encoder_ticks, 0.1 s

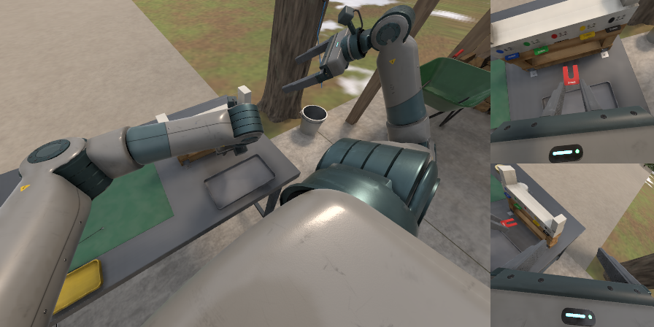R joints -24 56 71 128 -94 89 -19, 413 -581 302, 77 13 -63, 36 -90 25, 128. L joints 80 -21 -92 99 -129 99 98, 434 -294 125, 47 -15 -87, -32 -95 -1, 37. Torso joints 752. Camera 105 -56 607, 42 -40 -82, -70 -72 0
1772,2688,2852,3509,983,3060,1831,128,2955,1810,1002,3180,585,3173,3167,37,752

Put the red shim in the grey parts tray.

1772,2688,2851,3509,983,3060,1831,128,2928,1831,981,3256,616,3145,3111,0,752
